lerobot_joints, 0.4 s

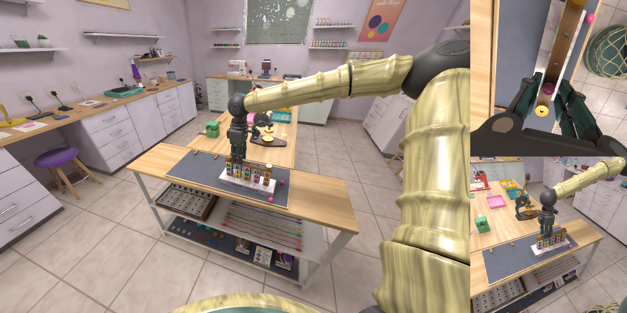R joints 131 37 51 109 -62 -72 -1, 693 -154 160, 0 0 -100, -83 55 0, 34. Torso joints 494. Base. Head -12 36. Camera 136 -19 578, 79 -17 -59, -21 -98 0
{"j1.pos": 131.5, "j2.pos": 37.5, "j3.pos": 51.2, "j4.pos": 109.1, "j5.pos": -61.9, "j6.pos": -71.5, "j7.pos": -0.5, "grip.pos": 30, "t1.pos": 493.6, "forward.pos": 0.0, "left.pos": 0.0, "turn_left.pos": 0.0, "pan.pos": -12.0, "tilt.pos": 35.9}

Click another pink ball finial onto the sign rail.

{"j1.pos": 134.6, "j2.pos": 42.5, "j3.pos": 52.6, "j4.pos": 109.9, "j5.pos": -61.4, "j6.pos": -76.9, "j7.pos": -8.4, "grip.pos": 30, "t1.pos": 493.3, "forward.pos": 0.0, "left.pos": 0.0, "turn_left.pos": 0.0, "pan.pos": -12.0, "tilt.pos": 35.9}
